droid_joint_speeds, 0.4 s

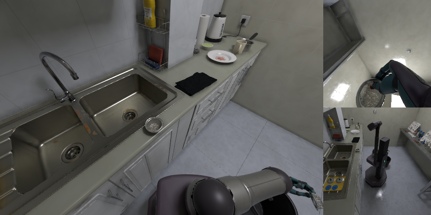R joints 75 109 -3 50 15 -101 -116, 131 -644 550, -55 -55 63, 74 -67 6, 0, tips 13 39 125, 19 49 122, 4 51 122, -10 40 66, -21 39 59. Torso joints 450. Base. Head 2 48. Camera 19 154 1335, 67 2 -74, 4 -100 0

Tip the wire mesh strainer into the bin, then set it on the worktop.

[-0.01, -0.21, 0.00, 0.26, 0.00, -0.06, 0.02, 1.00, 0.000, 0.000, 0.000, 0.000, 0.000, 0.000, 0.000, 0.000, 0.000, 0.000, 0.000, 0.000, 0.000, 0.000, 0.000, 0.000, 0.000, 0.000, 0.000, 0.00, 0.00]
